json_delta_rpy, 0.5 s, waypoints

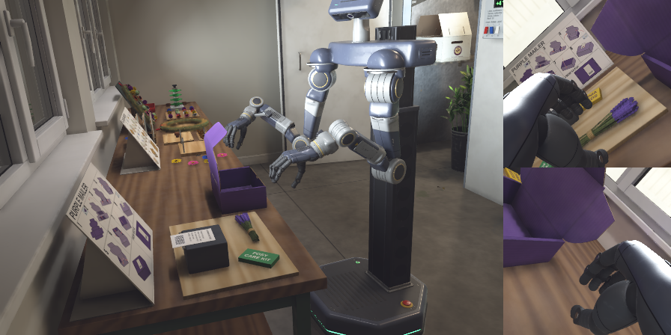R 444 -353 879, 34 22 -91, 77 48 41, 28, tips 15 26 124, 21 68 125, 4 68 125, -13 68 122, -27 71 110. L 447 208 889, 40 -9 -91, -89 18 -41, 55, tips 15 -11 125, 21 -82 125, 4 -82 125, -12 -82 121, -28 -85 109. Base. Camera 927 1391 1346, -29 -91 -30, -94 32 -7

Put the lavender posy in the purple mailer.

{"right": {"position": {"x": -0.1, "y": 1.4, "z": 0.6}, "thumb": {"thumb_x": 0.2, "thumb_y": 0.3, "thumb_z": -0.1}, "ring": {"ring_x": 0.0, "ring_y": -0.2, "ring_z": 0.0}, "little": {"little_x": 0.0, "little_y": -0.6, "little_z": 0.0}}, "left": {"position": {"x": -0.1, "y": 1.6, "z": -0.4}, "grip": 0.57, "thumb": {"thumb_x": 0.2, "thumb_y": -0.5, "thumb_z": -0.1}, "index": {"index_x": 0.0, "index_y": 0.4, "index_z": 0.3}, "middle": {"middle_x": -0.5, "middle_y": -0.2, "middle_z": -0.3}, "ring": {"ring_x": 0.0, "ring_y": -0.2, "ring_z": 0.0}, "little": {"little_x": 0.2, "little_y": 0.4, "little_z": 0.1}}, "base": {"forward": 43.1, "left": 110.7, "turn_left": 1.6}}
